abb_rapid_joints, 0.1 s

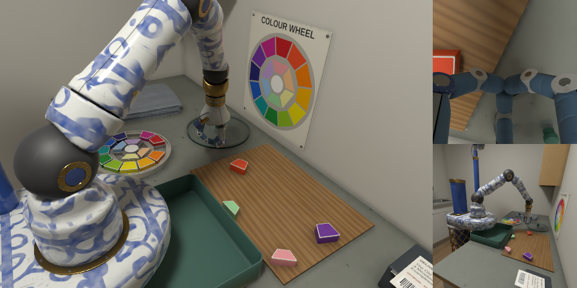R joints -16 47 21 94 -24 42 -37, 498 253 79, 2 0 -100, 8 100 0, 1, tips 0 -9 133, 6 4 133, -8 4 133. Torso joints 582. Base. Camera 71 -413 614, 45 69 -56, 85 -53 3
MoveAbsJ [-15.6,47.3,20.6,94.3,-23.6,42.0,-37.5], vmax, fine, tool0;
g_MoveTo 1.2;
Set_thumb [0.0,-9.3,132.7];
Set_index [6.0,3.8,133.3];
Set_middle [-8.3,4.2,132.9];
Set_torso [582.2];
Set_base [0.0,0.0,0.0];

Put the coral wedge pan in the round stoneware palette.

MoveAbsJ [-15.5,47.0,20.0,94.3,-22.8,42.0,-35.9], vmax, fine, tool0;
g_MoveTo 17.2;
Set_thumb [0.0,-19.5,132.7];
Set_index [16.7,9.4,132.8];
Set_middle [-16.9,9.8,132.4];
Set_base [0.0,0.2,0.0];
